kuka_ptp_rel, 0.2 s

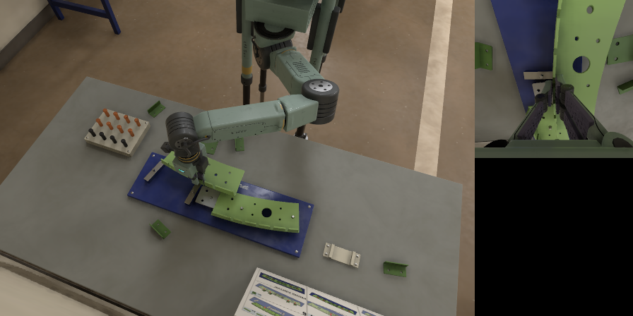R joints -43 109 82 96 70 96 41, 730 -70 944, 0 1 -100, -99 11 0, 4. Torso joints 603. Base. Camera 1084 222 1823, -45 -20 -87, -36 93 -3

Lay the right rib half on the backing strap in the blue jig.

PTP_REL {A1 6.10, A2 -0.05, A3 1.42, A4 -5.45, A5 0.38, A6 0.33, A7 0.47}
GRIP(0.0)
